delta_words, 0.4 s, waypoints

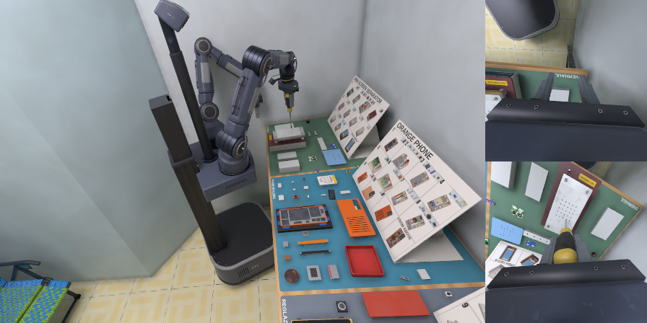R 151 523 1194, 0 100 0, -47 0 88, 29. L -26 644 1398, 0 100 0, 4 0 100, 44. Base. Camera 766, -11 57 81, 98 19 0

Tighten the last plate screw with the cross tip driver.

R left 49 up 3 near 20 ccw 53 close 29 L right 0 ccw 1 B500500500
